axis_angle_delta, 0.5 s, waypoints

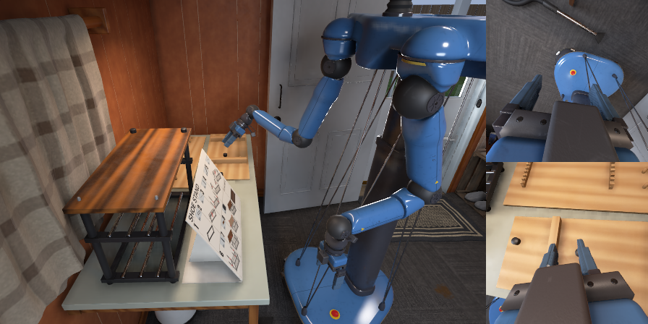R 482 -544 884, 68 6 -73, 9 -100 0, 40. L 232 231 713, 0 0 -100, 10 -100 0, 94. Base. Camera 651 804 1549, -17 -85 -50, -98 19 -1

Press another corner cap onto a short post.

right position: -3.4 -2.8 -2.8; rotation: 0.69 0.68 -0.26 0.3
left position: 0.0 0.0 0.0
base: 0.0 0.0 0.0
